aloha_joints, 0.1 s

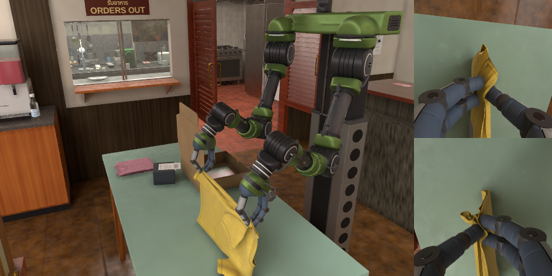R joints -31 26 95 -23 -81 -152, 615 39 242, 10 0 -100, -99 4 -10, 0, tips 0 -8 144, 12 5 146, -12 5 146. L joints 24 24 98 18 -81 158, 628 421 242, 9 0 -100, 100 -4 9, 0, tips 0 9 146, 12 -7 147, -12 -8 147. Torso joints 692. Base. Camera 1082 1131 805, -38 -86 -34, -91 42 -2
[0.419, 0.424, 1.715, 0.322, -1.412, 2.752, 0.00, 0.000, 0.009, 0.146, 0.012, -0.007, 0.147, -0.012, -0.008, 0.147, -0.537, 0.456, 1.659, -0.404, -1.417, -2.649, 0.00, 0.000, -0.008, 0.144, 0.012, 0.005, 0.146, -0.012, 0.005, 0.146, 0.692, 0.000, 0.000, 0.000]

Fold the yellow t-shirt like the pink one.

[0.438, 0.358, 1.763, 0.341, -1.389, 2.729, 0.00, 0.000, -0.020, 0.128, 0.012, 0.016, 0.135, -0.012, 0.016, 0.134, -0.561, 0.392, 1.702, -0.427, -1.397, -2.622, 0.00, 0.000, 0.017, 0.129, 0.012, -0.016, 0.135, -0.012, -0.015, 0.135, 0.692, 0.000, 0.000, 0.000]
